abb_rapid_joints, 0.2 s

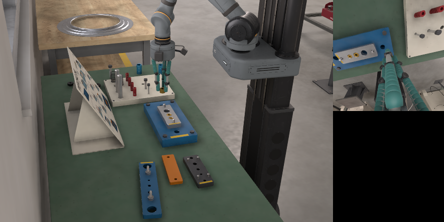R joints -68 104 38 122 -6 23 -77, 375 -42 113, 0 0 -100, 57 -82 0, 23. Torso joints 855. Base. Camera 685 1518 879, -18 -86 -48, -98 20 1
MoveAbsJ [-68.2,104.5,38.2,121.8,-5.5,23.0,-77.2], vmax, fine, tool0;
g_MoveTo 22.7;
Set_torso [855.0];
Set_base [0.0,0.0,0.0];

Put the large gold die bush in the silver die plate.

MoveAbsJ [-73.8,101.8,37.2,124.5,-4.0,21.4,-69.5], vmax, fine, tool0;
g_MoveTo 17.7;
Set_torso [854.1];
